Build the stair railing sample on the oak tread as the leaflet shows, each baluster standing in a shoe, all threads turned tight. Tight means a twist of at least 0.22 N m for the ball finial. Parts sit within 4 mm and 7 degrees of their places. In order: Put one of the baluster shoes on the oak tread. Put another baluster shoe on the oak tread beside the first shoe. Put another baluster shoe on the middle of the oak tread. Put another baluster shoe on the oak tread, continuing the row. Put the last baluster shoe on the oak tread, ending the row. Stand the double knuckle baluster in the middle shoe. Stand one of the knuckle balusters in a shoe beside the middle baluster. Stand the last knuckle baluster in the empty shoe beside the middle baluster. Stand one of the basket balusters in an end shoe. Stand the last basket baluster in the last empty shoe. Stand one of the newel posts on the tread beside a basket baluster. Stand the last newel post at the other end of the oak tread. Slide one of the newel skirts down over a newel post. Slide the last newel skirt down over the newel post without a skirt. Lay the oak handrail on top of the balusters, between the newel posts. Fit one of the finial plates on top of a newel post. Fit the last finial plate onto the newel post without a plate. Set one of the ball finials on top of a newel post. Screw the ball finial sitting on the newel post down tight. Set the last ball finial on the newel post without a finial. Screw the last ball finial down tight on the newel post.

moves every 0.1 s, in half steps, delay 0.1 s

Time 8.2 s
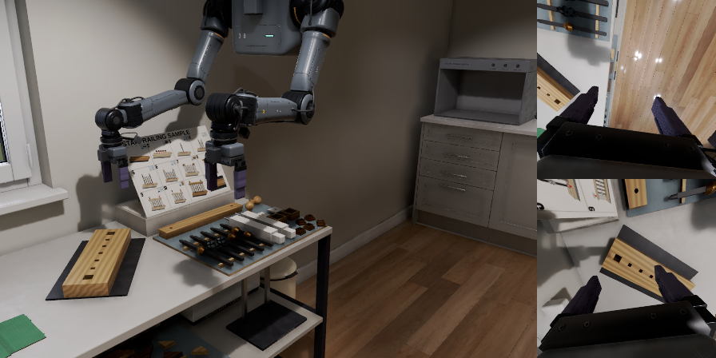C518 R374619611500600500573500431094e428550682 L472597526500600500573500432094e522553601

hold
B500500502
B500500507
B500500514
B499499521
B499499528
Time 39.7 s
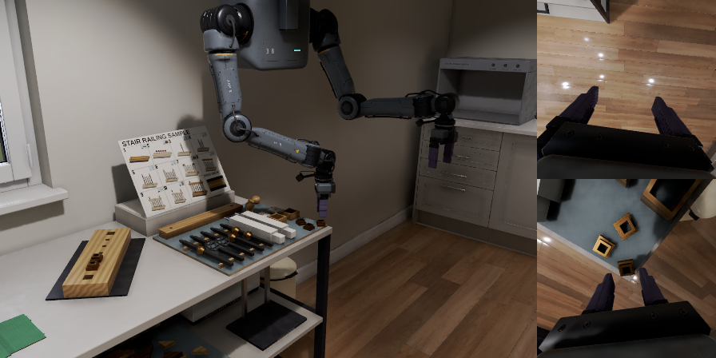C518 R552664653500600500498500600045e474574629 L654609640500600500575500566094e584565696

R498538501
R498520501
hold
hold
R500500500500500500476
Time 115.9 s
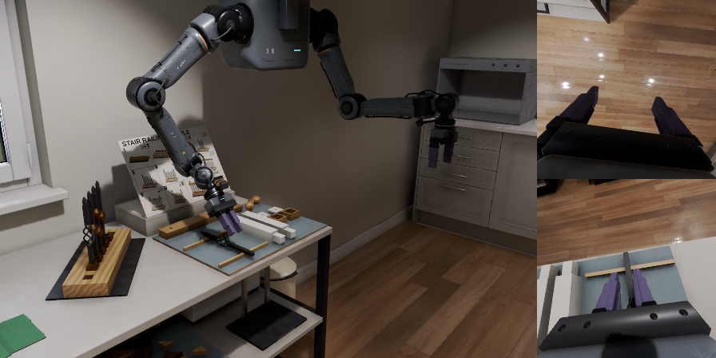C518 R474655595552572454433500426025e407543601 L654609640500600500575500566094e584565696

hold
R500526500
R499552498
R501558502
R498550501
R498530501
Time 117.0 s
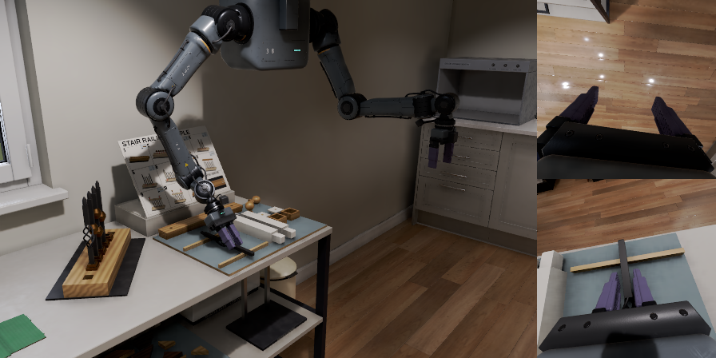C518 R474668595551572453432500426025e412551607 L654609640500600500575500566094e584565696

hold
hold
hold
hold
hold
R500474500
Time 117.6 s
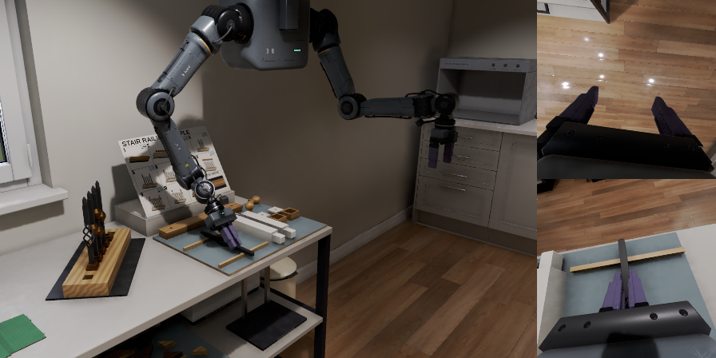C518 R474668595551572453432500426012e412551607 L654609640500600500575500566094e584565696

R496448501501498502500
R481428499502496508500e467440455
R467420501504492515500e465424445
R451436503506490523500
R435460505510486528500
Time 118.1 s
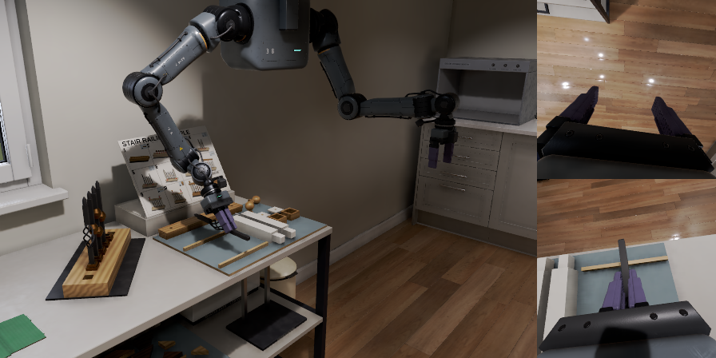C518 R467650595545579458436495423012e404535596 L654609640500600500575500566094e584565696

R429474506511484532500
R429476504511486532500
R429478506511486532500
R427478507511486534500
R427480505511486534500
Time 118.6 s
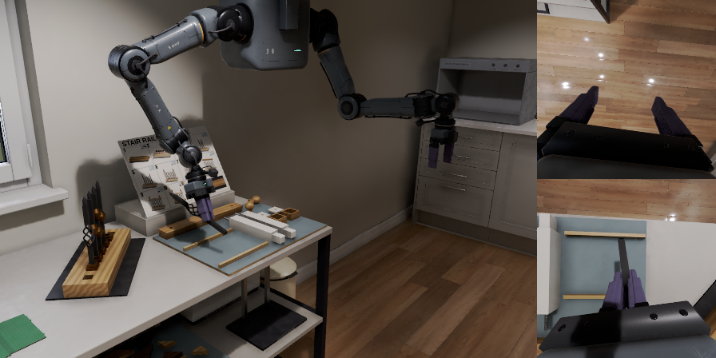C518 R448644597523593472451486414012e399516587 L654609640500600500575500566094e584565696

R427480505511486534500
R427482505511486534500
R427482505511486534500
R425484506511486532500
R425486506511486532500
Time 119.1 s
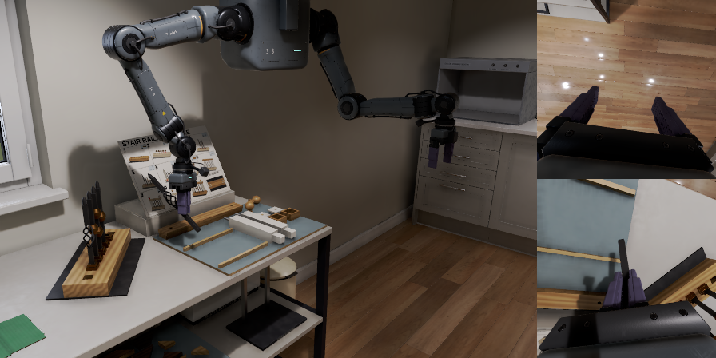C518 R429639599498598482467482407012e399505584 L654609640500600500575500566094e584565696

R427486505511486534500
R426486503511486534500
R424488504511486534500
R427488505511486534500
R429490504511486534500
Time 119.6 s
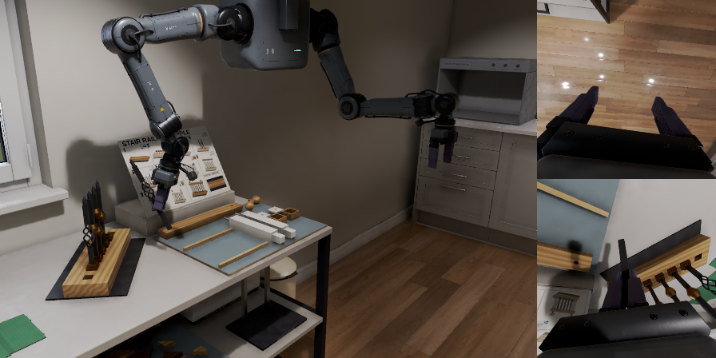C518 R407635600466594490487485402012e399501583 L654609640500600500575500566094e584565696

R426492503511486534500
R426494503509486535500
R426494503509486535500
R427494505511486534500
R424496502511488532500
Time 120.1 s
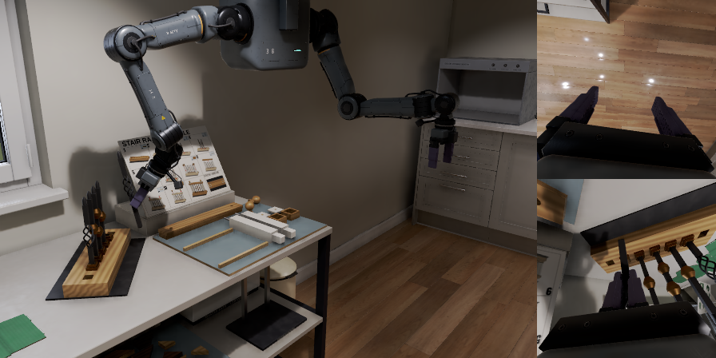C518 R386633601440579493505494400012e400508584 L654609640500600500575500566094e584565696

R413502498507490527500
R406510496505492519500
R429518496503496512500
R462522496501498504500
R485516498
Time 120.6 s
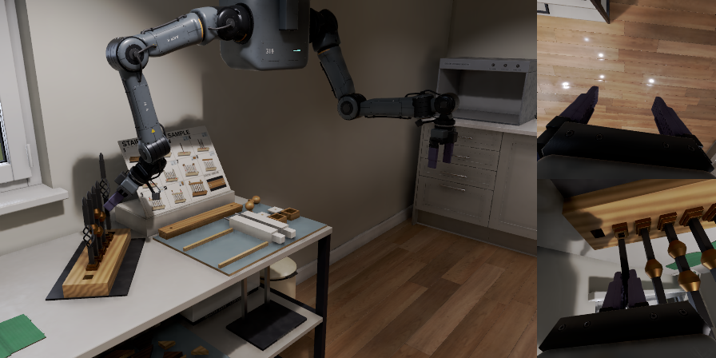C518 R367636601428569492511500401012e400513585 L654609640500600500575500566094e584565696

R492508500
hold
hold
hold
R500504500
R500512500
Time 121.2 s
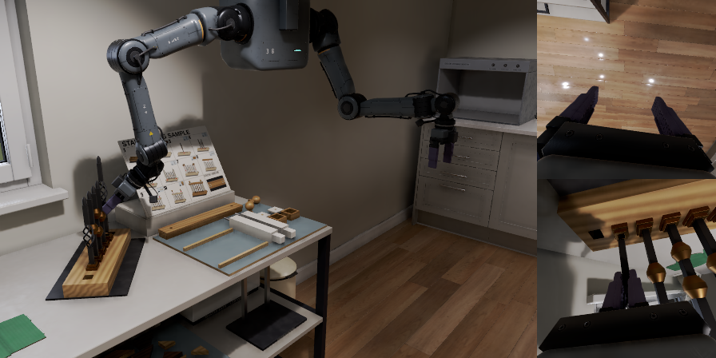C518 R366637601429570492511500401012e400514586 L654609640500600500575500566094e584565696

R500522500
R502530499
R502526499
R500516500
R500510500
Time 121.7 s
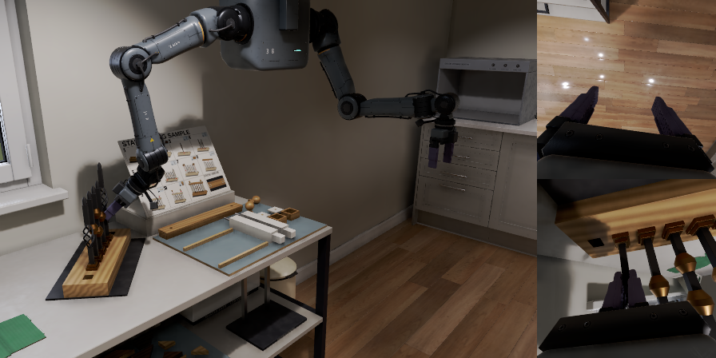C518 R366643601429570492511500401012e401520587 L654609640500600500575500566094e584565696

R500510500
hold
R500502500
hold
R500500500
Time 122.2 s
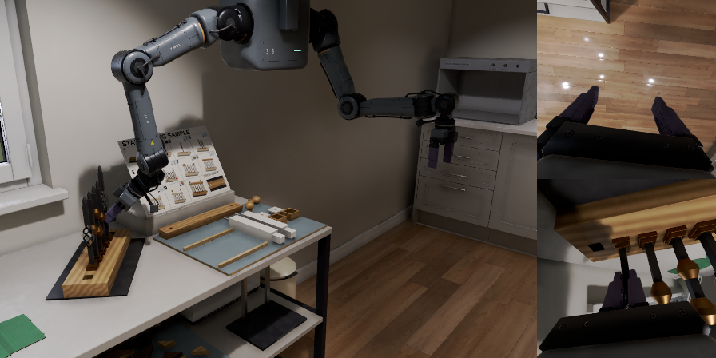C518 R366646601429570492511500401012e402522588 L654609640500600500575500566094e584565696

R500502500
R500516500
R500528500
R502534501
R502534499
R500524500
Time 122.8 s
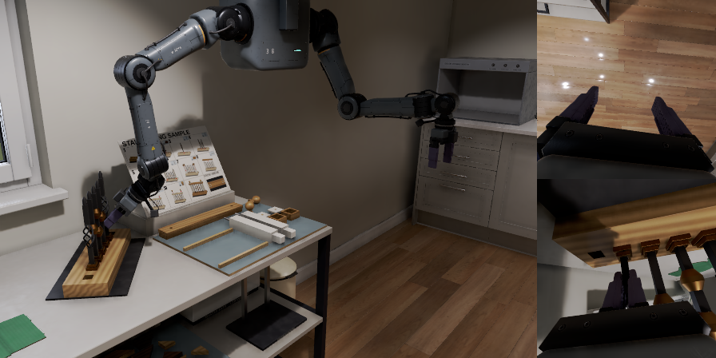C518 R366651601429569492511500401012e403527589 L654609640500600500575500566094e584565696

R500510500500500500510
R500502500500500500509
hold
hold
hold
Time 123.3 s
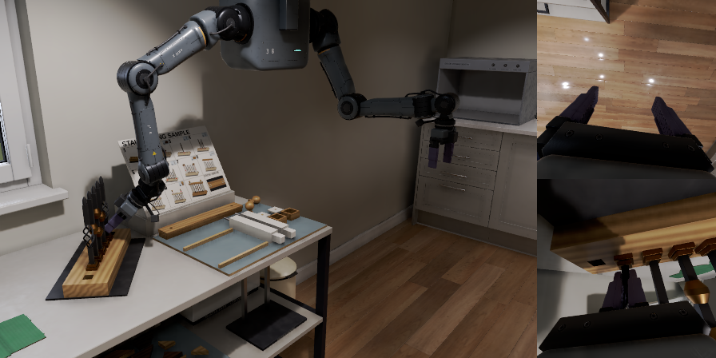C518 R366654601428569492511500401014e404530591 L654609640500600500575500566094e584565696

hold
R500502500
hold
hold
hold
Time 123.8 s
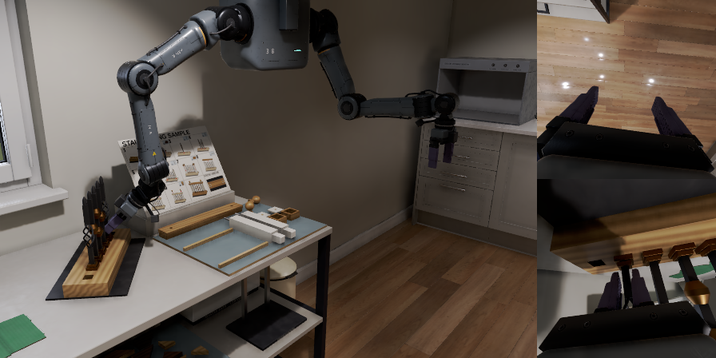C518 R366655601428569492511500401021e404530591 L654609640500600500575500566094e584565696

R519482501
R540462504
R562450506498502494500
R580450512497506488531
R590466518493510481500
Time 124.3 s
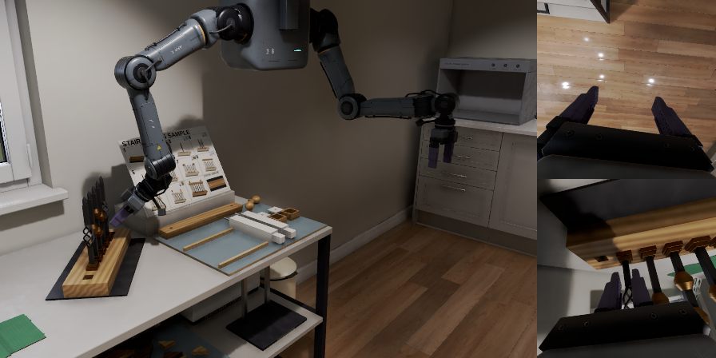C518 R374648602430571492511499401021e403525588 L654609640500600500575500566094e584565696

R592486521491512473500
R591496521489514468500
R588500520489516466500
R590502519491516465500
R592502521491514465500
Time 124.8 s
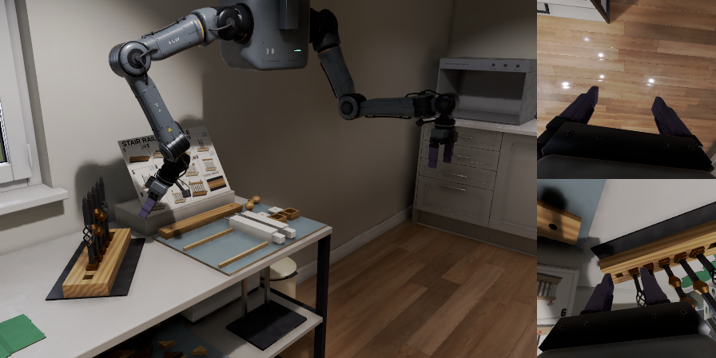C518 R399643606449585492497489401052e401516585 L654609640500600500575500566094e584565696

R590504519489514466500
R590506519489514466500
R592506519491514465500
R592506519491514465500
R590508519489514466500
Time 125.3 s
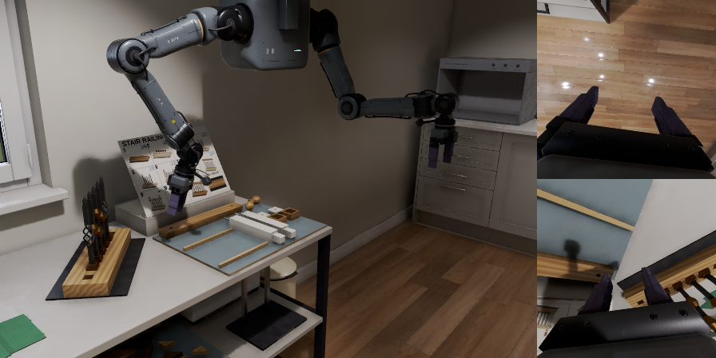C518 R424644611477597489479484404052e400514586 L654609640500600500575500566094e584565696

R590510519489516466500
R592510519489516466500
R591510517489514466500
R591512517489514466500e515558525
R591514517489514466500
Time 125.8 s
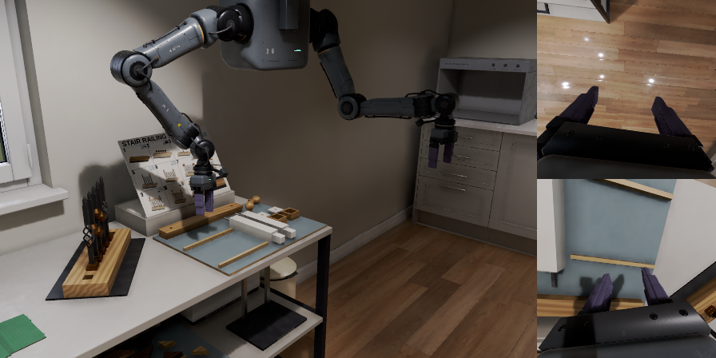C518 R448646616505598480461484410052e401524591 L654609640500600500575500566094e584565696

R593514515489514466500
R590516518489514466500
R590516518487514466500
R590516518489514466500
R588518518489514466500
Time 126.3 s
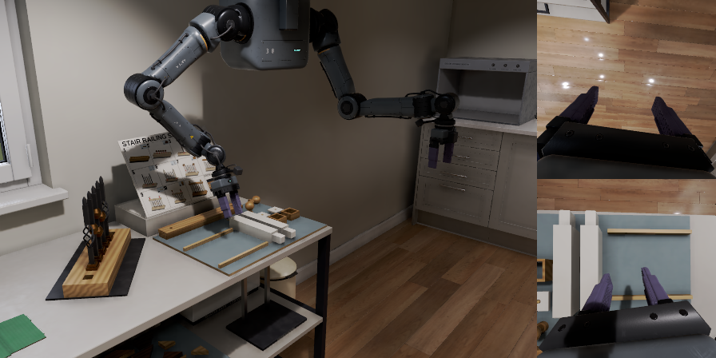C518 R473650620532589467444490418052e407543601 L654609640500600500575500566094e584565697

R585518517489514468500
R570514514491512473500
R552510509493510481500
R530506504497506488500
R515504502498502494500
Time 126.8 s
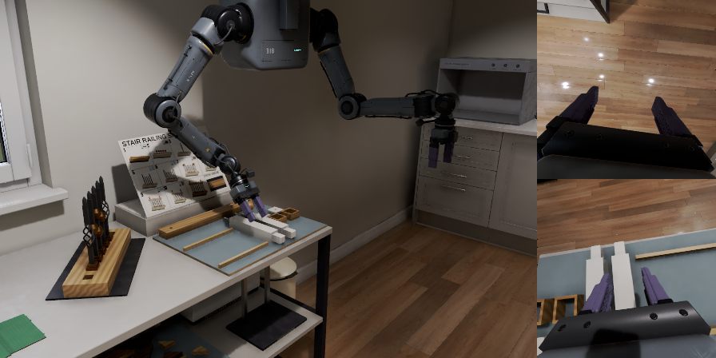C518 R495655624549574455433499426052e417558616 L654609640500600500575500566094e584565697

hold
R501500502
hold
hold
R498522501
R498542501
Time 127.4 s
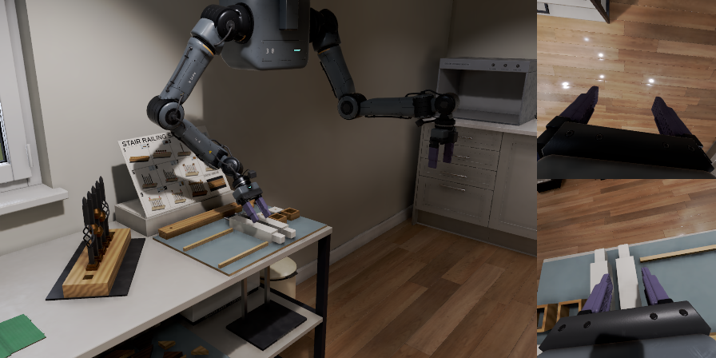C518 R496655625550573454433500426052e418560617 L654609640500600500575500566094e584565696

R500546500
R498542501
R498526499
hold
hold
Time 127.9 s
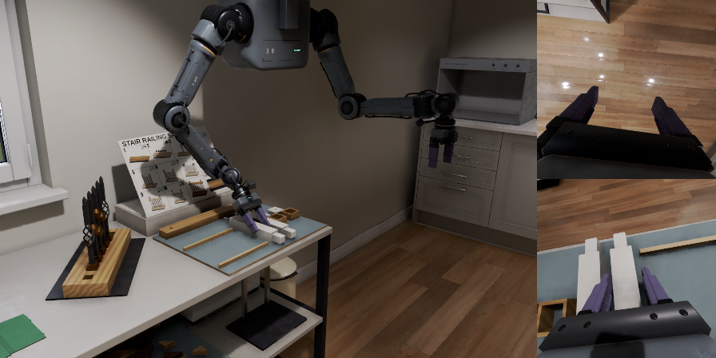C518 R495665625550573454433500426052e422562620 L654609640500600500575500566094e584565697

R499500498500500500476
hold
R500502500
hold
hold
hold
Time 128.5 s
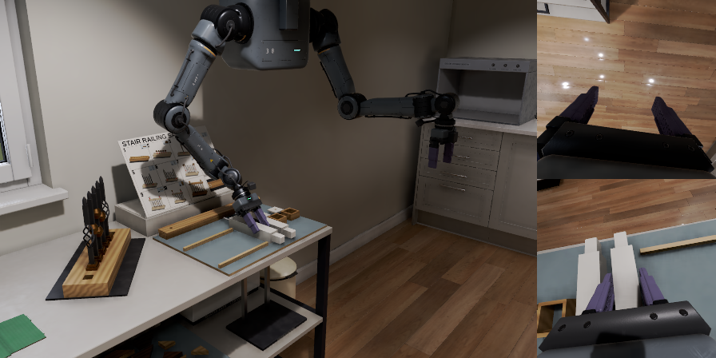C518 R496665625551573454433500426040e422562620 L654609640500600500575500566094e584565696

hold
hold
R498478501
R498450499
R492426494501498504500
R481414484502498508500
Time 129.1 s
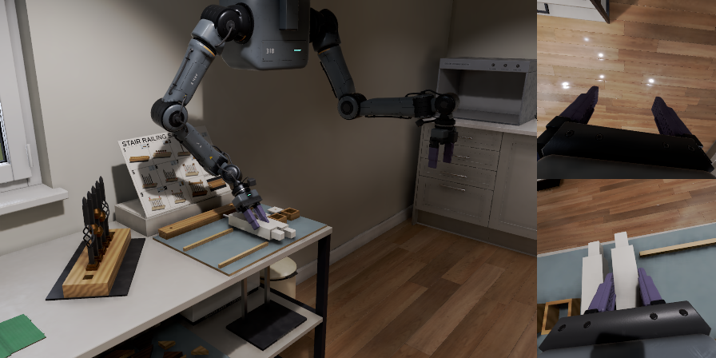C518 R495660625550573454433500426040e419561618 L654609640500600500575500566094e584565696

R458432466506494515500e459440432
R437458449509488525500
R427472437508484531500
R423476438511486532500
R424480440511486532500
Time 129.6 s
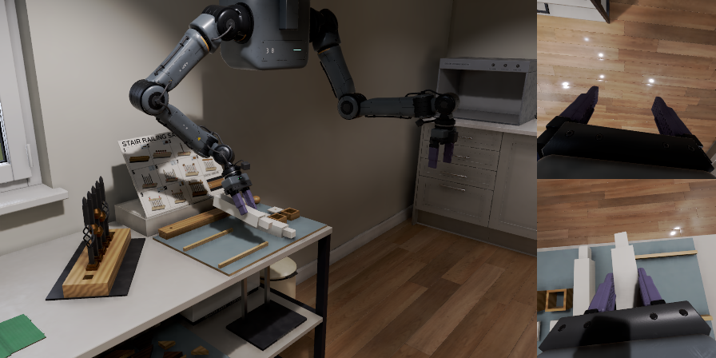C518 R480644613537586464441492420040e406537596 L654609640500600500575500566094e584565696

R423482438511486532500
R421484438511486532500
R419484437511486532500
R419484437511486532500
R419484437511486532500
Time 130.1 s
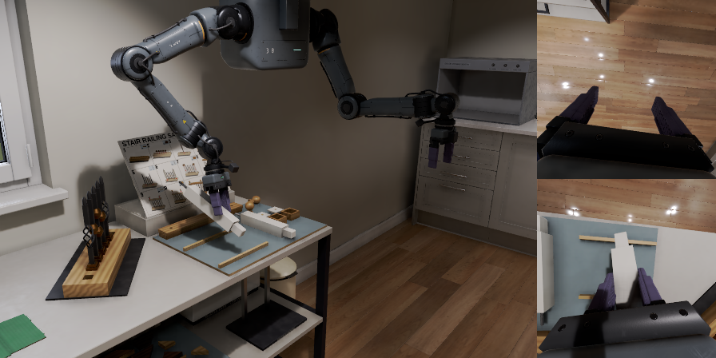C518 R461640598516596475454485412040e402517585 L654609640500600500575500566094e584565696

R419486437511488532500
R417488437509488535500
R419488437509486535500
R418490435511488534500
R418492435511488534500
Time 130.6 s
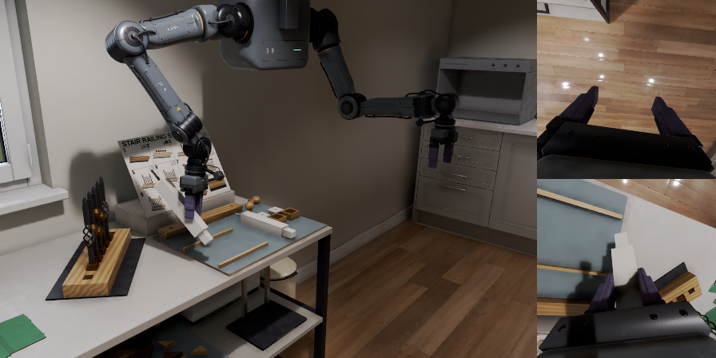C518 R437635580486598486474482405040e402504580 L654609640500600500575500566094e584565697

R419492437511486532500
R419492437511486532500
R418492435509488535500
R423494436509488535500
R421494436511486532500
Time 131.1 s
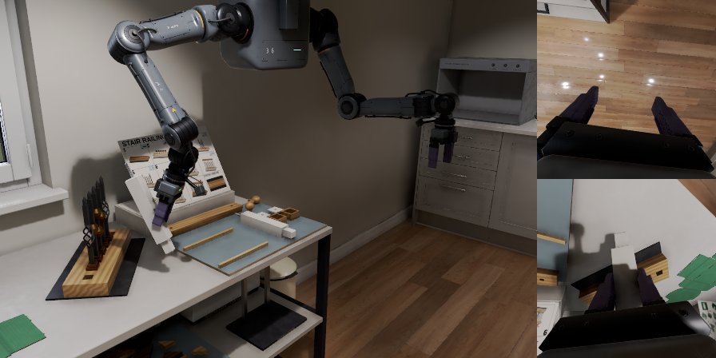C518 R415633562458591492491487401040e405508579 L654609640500600500575500566094e584565697

R421496436511486532500
R420496434509486533500
R421498436509486533500
R419500437508488531500
R412504451507490525500
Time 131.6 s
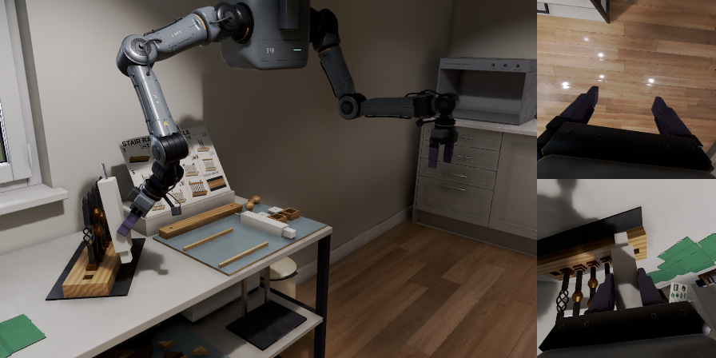C518 R392632545434575493507497400040e411518577 L654609640500600500575500566094e584565697

R412510465502494516500
R433518481500496508500
R464522491
R485518498
R494510500
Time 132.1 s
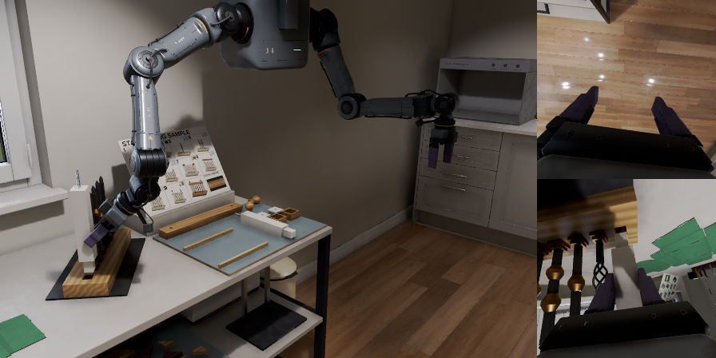C518 R376636538428568492511500401040e413523578 L654609640500600500575500566094e584565697

R498502499
hold
hold
hold
R498504501
R496510499501502502500
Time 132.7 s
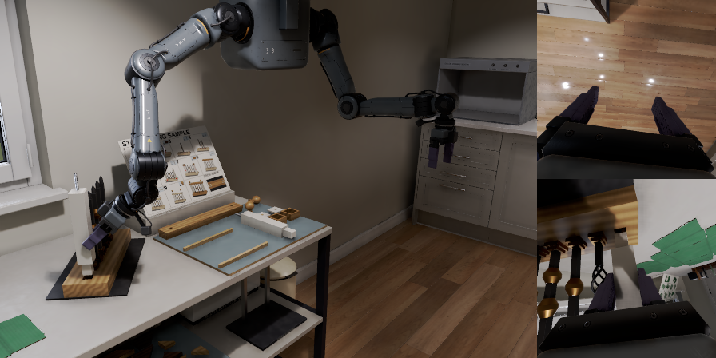C518 R375638538428569492511500401040e413524578 L654609640500600500575500566094e584565697

R498512501
R502510499
R500510500
R499510498
R500506500
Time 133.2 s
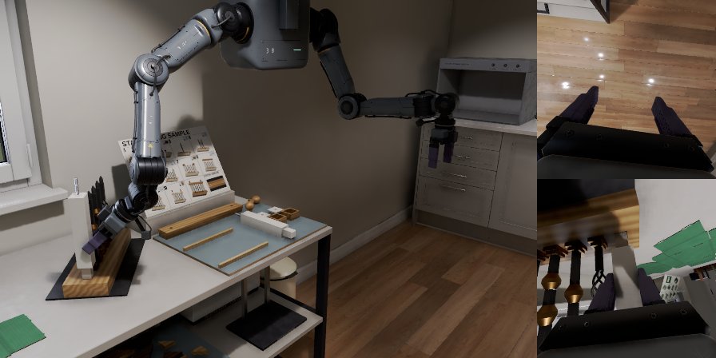C518 R375641538427568492510500401040e416528578 L654609640500600500575500566094e584565697

hold
hold
hold
hold
R500514500
R500530500
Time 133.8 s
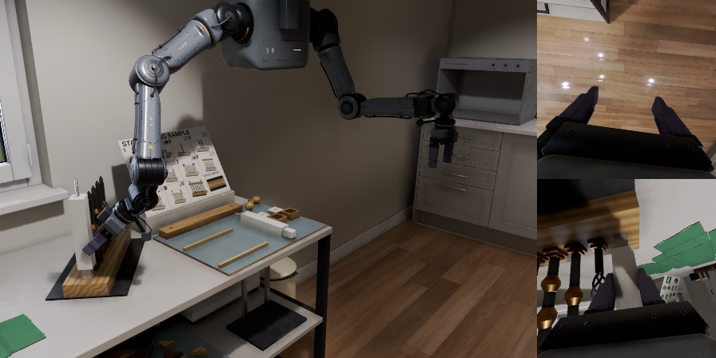C518 R375643538427568493510500401040e417529579 L654609640500600500575500566094e584565697

R500536500
R500532500
R500520500
R500510500500500500510
R500504500500500500508
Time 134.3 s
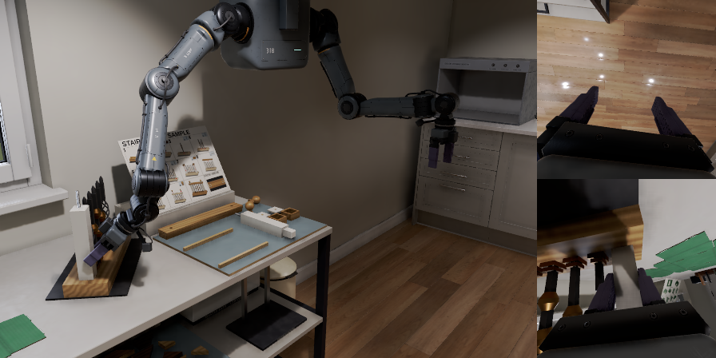C518 R375650538427568492511500401040e422536580 L654609640500600500575500566094e584565697

R500502500
hold
hold
hold
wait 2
R519482501
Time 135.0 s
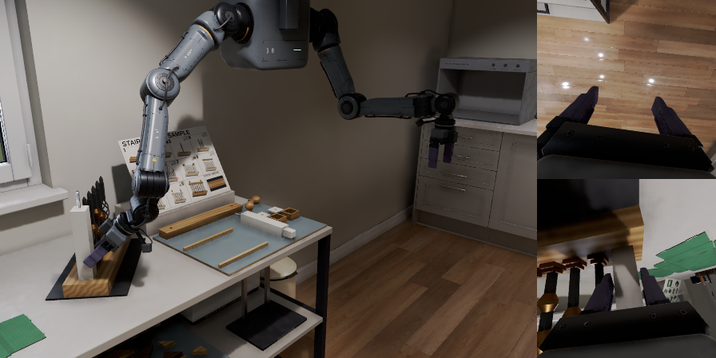C518 R375650538427568492511500401048e422537580 L654609640500600500575500566094e584565697

R538464504
R558448509499502498500
R574444520498504494500
R583460538496506486500
R586482558494512479504
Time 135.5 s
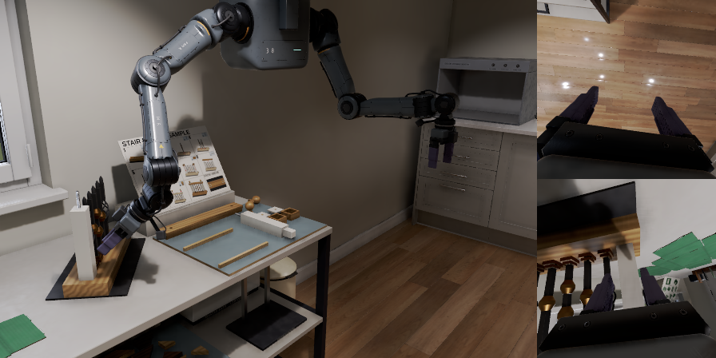C518 R387640541429570492510499400048e416526577 L654609640500600500575500566094e584565696

R585496570493514475500
R586502572491516473500
R586506574490516472500
R588508574492516471500
R586508574492516471500
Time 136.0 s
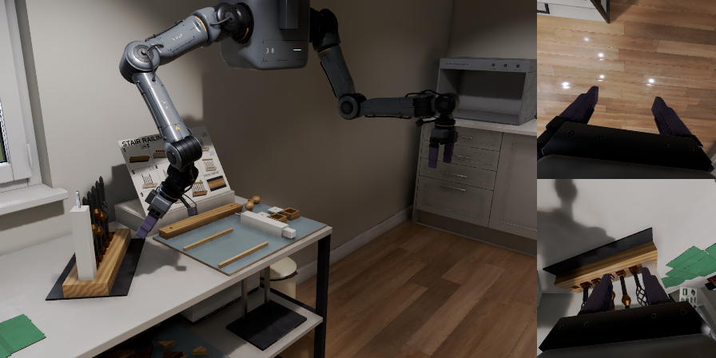C518 R413638560448585493495489401052e409517579 L654609640500600500575500566094e584565696

R588508574492516469500
R588510574492514469500
R586512572492514471500
R587512572492516471500
R587512570492516471500
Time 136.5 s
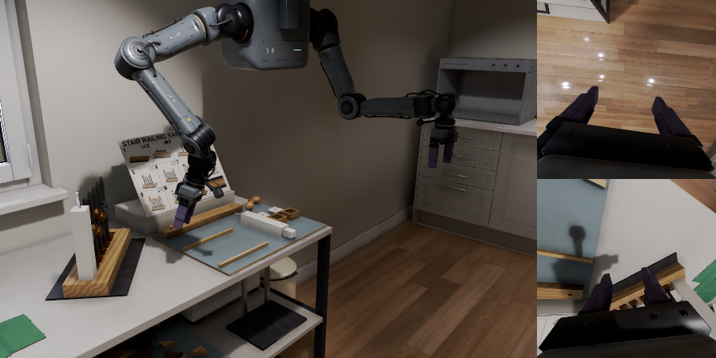C518 R435640578470595492479485403052e406516580 L654609640500600500575500566094e584565696

R587512570490514470500
R587514570490514470500e503524510
R585516570492514471500
R588516568492514471500
R587516570490514472500
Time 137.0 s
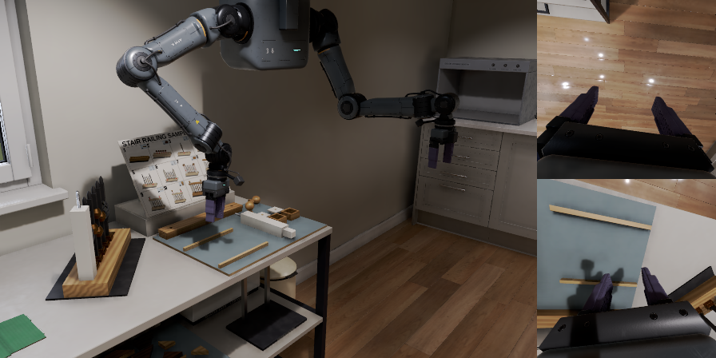C518 R462644599497599485459486410052e407525584 L654609640500600500575500566094e584565696

R587518570490514470500
R586520568490514470500
R584520567490514472500
R584522567490514472500
R584522567488512472500
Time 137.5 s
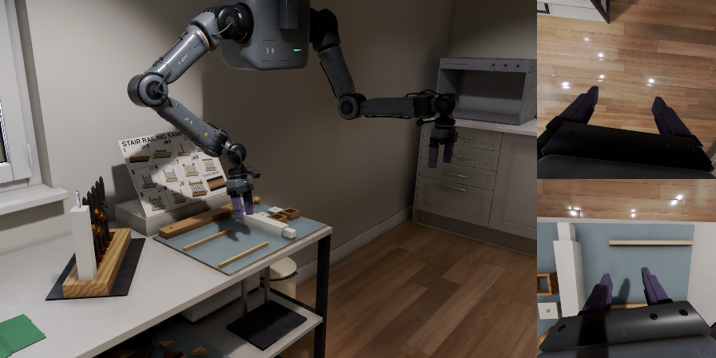C518 R483649616519595477445491417052e412541593 L654609640500600500575500566094e584565697

R582522565488512472500
R579522562491512473500
R563518549492510477500
R544512534494508485500
R524506520496504493500
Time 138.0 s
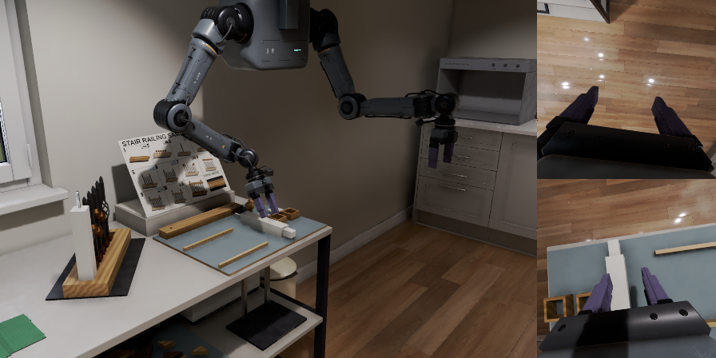C518 R505655633538585465434499425052e427563613 L654609640500600500575500566094e584565697

R513504509497502495500
R505502503
hold
hold
hold
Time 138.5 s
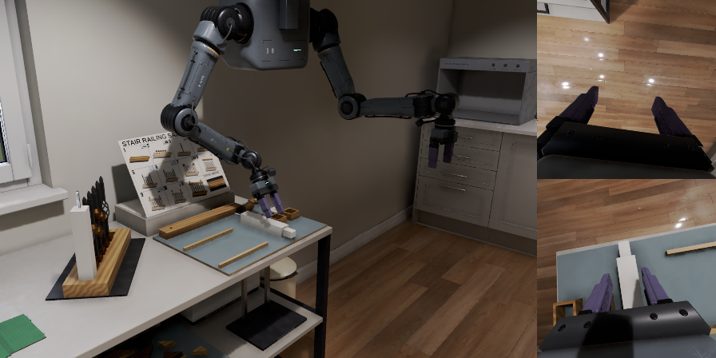C518 R508655635541584463432500426052e429564616 L654609640500600500575500566094e584565697

R498524499502500501500
R496546499
R496552501
R497546503
R498528501
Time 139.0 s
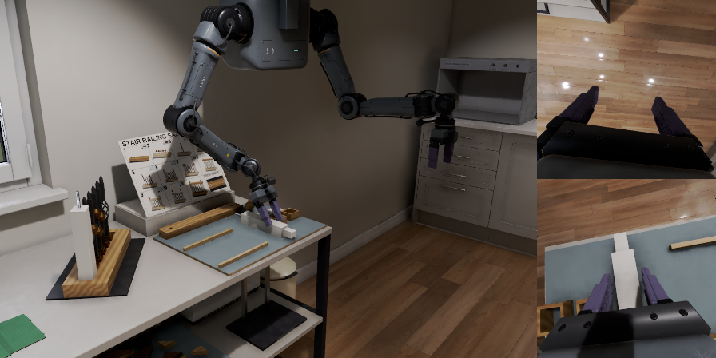C518 R507665635540584464432500426052e430566617 L654609640500600500575500566094e584565696

hold
R500500500
R500500500500500500476
hold
hold
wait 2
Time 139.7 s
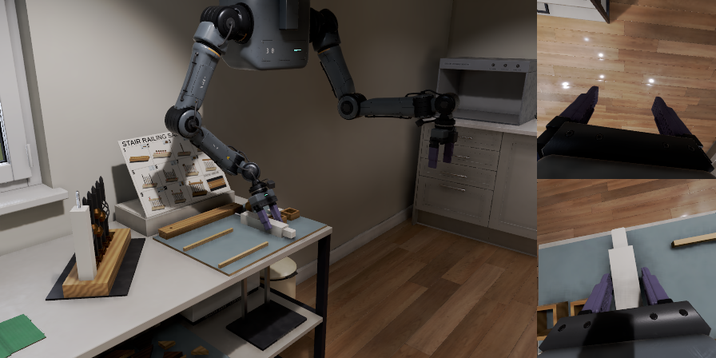C518 R507667635540584464432500426044e431566618 L654609640500600500575500566094e584565696

R500504500
hold
hold
R502478499
R500450500502498499500
R487422497503494503500
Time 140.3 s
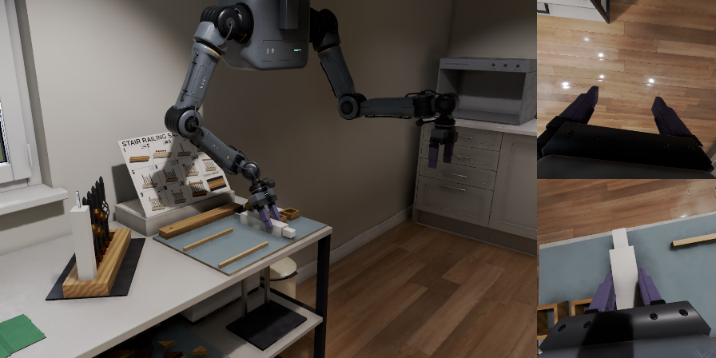C518 R507665635540584463432500426040e431566618 L654609640500600500575500566094e584565697

R470410496505490505500
R445432494511482510500
R423460490514476515500
R411474486517472516500
R406478490519470518500
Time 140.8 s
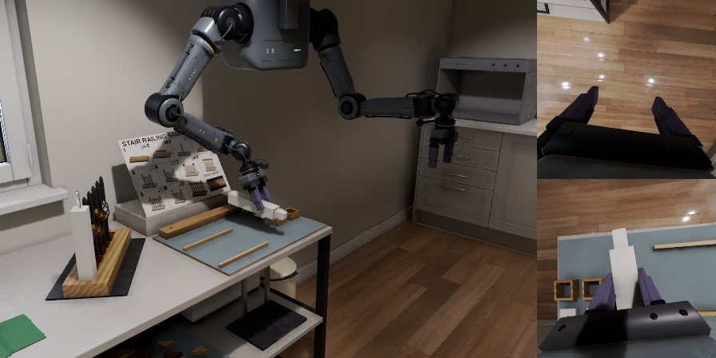C518 R496647634538589476443502418040e417553604 L654609640500600500575500566094e584565696

R402480491518472520500
R400480489516474523500
R397482488515474527500
R397484486515474527500
R397486486514476529500
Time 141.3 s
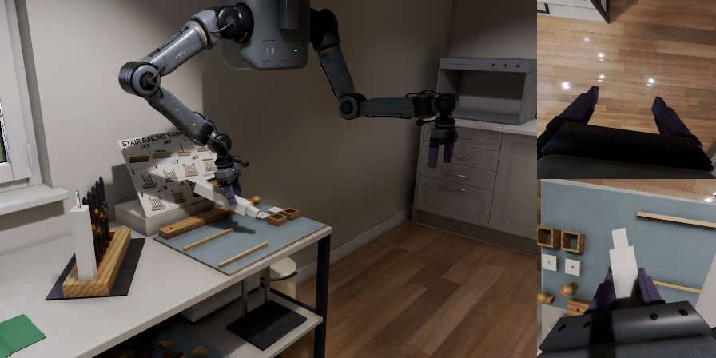C518 R467641631520598500467507406040e404524586 L654609640500600500575500566094e584565696

R394488485512478530500
R394490483511480532500
R394490483507480535500
R398490482505480536500
R400492483505482536500
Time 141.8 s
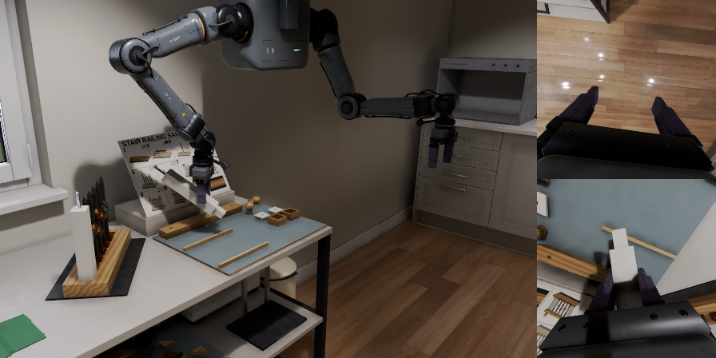C518 R442638627494599510483509402040e402513583 L654609640500600500575500566094e584565696

R400492481503484536500
R400492481500486537500
R402494481498486538500
R406496482498486538500
R410496481498486538500e518536497
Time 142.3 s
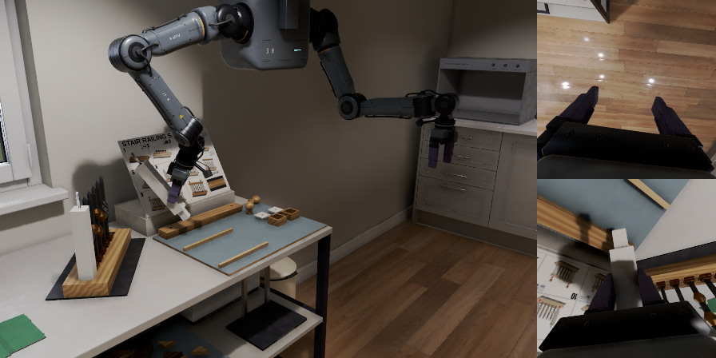C518 R415635623461592509495508400040e403513582 L654609640500600500575500566094e584565696

R410496481496488538500
R414496481494488539500
R415496483492488539500
R416498481491488537500
R414498481491490537500
